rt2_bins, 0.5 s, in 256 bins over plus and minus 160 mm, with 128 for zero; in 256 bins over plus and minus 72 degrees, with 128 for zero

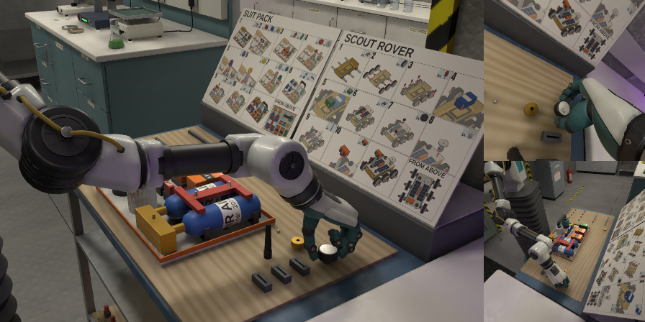R 434 -666 14, 0 0 -100, 82 -58 0, 35, tips 15 22 125, 24 73 125, 7 71 126, -10 40 66, -22 39 59. Base. Camera -266 -999 535, 73 54 -42, 60 -80 0

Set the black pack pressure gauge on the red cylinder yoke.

0 128 128 128 128 128 128 210 128 129 128 128 122 128 128 126 128 128 128 128 128 128 128 128 128 128
